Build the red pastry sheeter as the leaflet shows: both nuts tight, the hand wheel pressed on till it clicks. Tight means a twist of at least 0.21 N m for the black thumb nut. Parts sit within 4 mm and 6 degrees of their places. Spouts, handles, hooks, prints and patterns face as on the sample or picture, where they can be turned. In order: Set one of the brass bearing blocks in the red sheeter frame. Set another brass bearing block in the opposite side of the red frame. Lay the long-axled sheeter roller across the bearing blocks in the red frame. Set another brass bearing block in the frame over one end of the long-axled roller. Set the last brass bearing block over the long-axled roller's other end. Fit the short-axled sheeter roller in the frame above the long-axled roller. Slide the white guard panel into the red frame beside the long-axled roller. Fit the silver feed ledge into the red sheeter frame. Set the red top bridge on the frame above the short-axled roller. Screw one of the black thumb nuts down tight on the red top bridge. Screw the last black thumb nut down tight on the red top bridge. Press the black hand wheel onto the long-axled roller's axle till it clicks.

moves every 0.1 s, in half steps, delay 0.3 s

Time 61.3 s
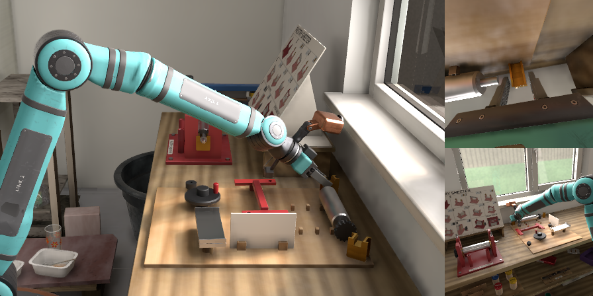C520 R577661608576564512484500599029

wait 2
R496476500
R491456501
R480430503
R464418506
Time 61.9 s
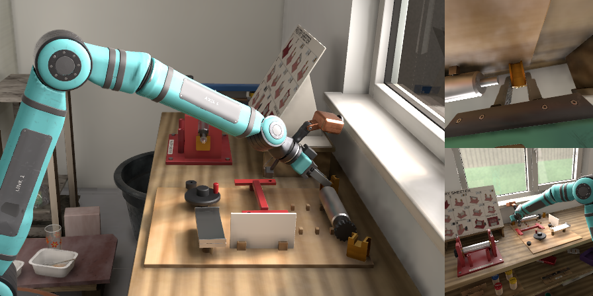C520 R577660608575565512484500599027

R436422514501502497500
R409436521
R385450526501504497500
R370462529
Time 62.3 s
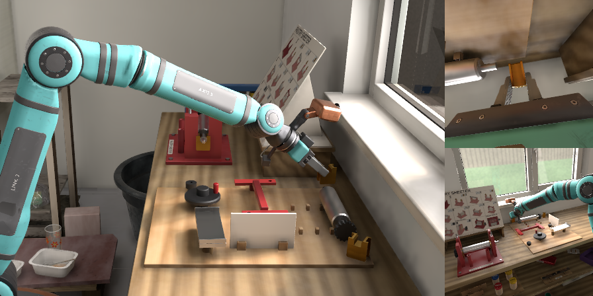C520 R570649610576565512485500599027

R365468532500504500500
R364468534500504500500
R368466541500504500500
R372462548500504500500
